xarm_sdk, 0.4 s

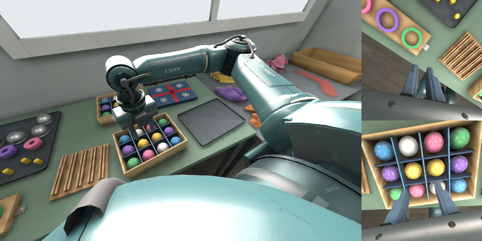R 378 -52 119, -1 -1 -100, 12 -99 1, 48. L 370 380 224, 0 0 -100, 33 -94 0, 15. Base. Head -29 48. Camera 98 -38 455, 58 -33 -74, -49 -87 0
right.set_servo_cartesian([377.9, -51.7, 119.0, 179.6, 0.5, 7.0])
right.set_gripper_position(367)
left.set_servo_cartesian([369.8, 380.0, 223.5, 179.9, 0.2, 19.3])
left.set_gripper_position(114)
base.move(0.0, 0.0, 0.0)
head.move(-29.4, 47.9)

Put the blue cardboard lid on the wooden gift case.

right.set_servo_cartesian([377.9, -52.3, 119.0, 179.6, 0.5, 7.0])
left.set_servo_cartesian([370.0, 379.1, 223.9, 180.0, 0.2, 19.3])
base.move(7.1, -60.8, 8.7)
